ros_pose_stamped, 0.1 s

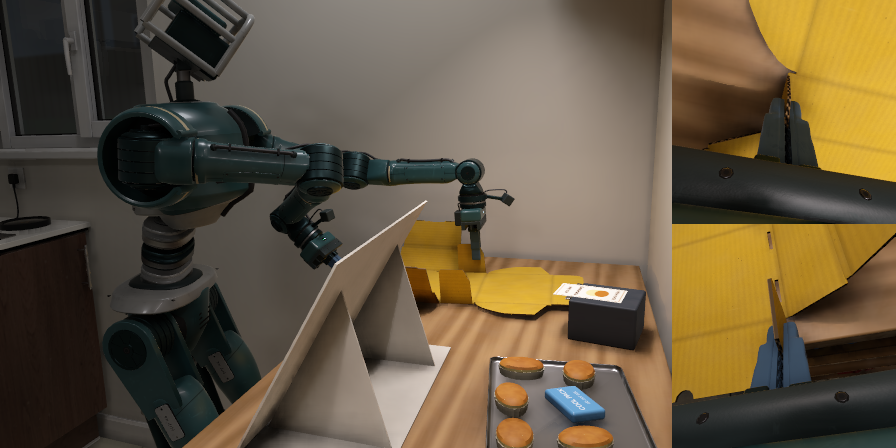R 356 90 45, 75 -13 -65, -17 -99 0, 2. L 639 285 52, 8 -2 -100, -17 -99 1, 2. Base. Camera 576 -1194 431, -19 96 -20, 98 19 -4
right_pose: {position: {x: 0.3558, y: 0.0904, z: 0.0449}, orientation: {x: 0.906, y: -0.079, z: 0.415, w: 0.034}}
right_gripper: {position: 0.0022}
left_pose: {position: {x: 0.6392, y: 0.2850, z: 0.0517}, orientation: {x: 0.996, y: -0.086, z: 0.039, w: 0.009}}
left_gripper: {position: 0.0022}
base: {forward: 0.0000, left: 0.0000, turn_left: 0.000}

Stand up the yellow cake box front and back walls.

right_pose: {position: {x: 0.3617, y: 0.0893, z: 0.0498}, orientation: {x: 0.932, y: -0.082, z: 0.352, w: 0.028}}
right_gripper: {position: 0.0003}
left_pose: {position: {x: 0.6325, y: 0.2881, z: 0.0584}, orientation: {x: 0.990, y: -0.086, z: 0.113, w: 0.014}}
left_gripper: {position: 0.0000}
base: {forward: -0.0001, left: 0.0001, turn_left: 0.000}
